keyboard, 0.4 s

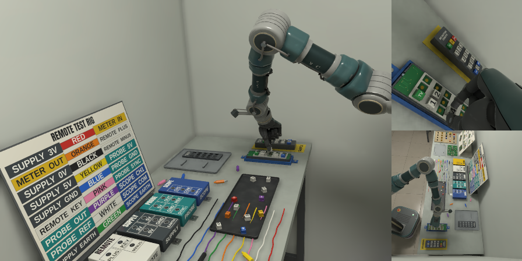R 253 495 1187, 11 98 -14, 45 8 89, 1, tips 15 35 124, 16 57 125, 7 45 62, -10 43 55, -22 42 50. Base. Camera 561, -3 32 95, 100 10 0

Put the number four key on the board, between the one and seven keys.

> d1 f4 w2 x1
